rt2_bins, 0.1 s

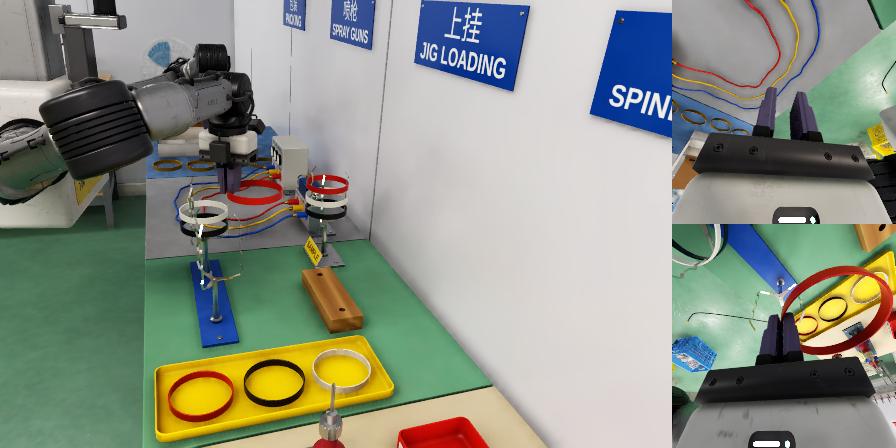R 402 -207 286, 1 -1 -100, 93 -36 2, 4. L 340 260 289, 0 -1 -100, -77 -64 0, 20. Camera 447 -1135 623, 16 90 -41, 99 -15 6

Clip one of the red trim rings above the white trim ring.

0 115 143 129 128 128 142 254 128 128 128 128 128 128 200
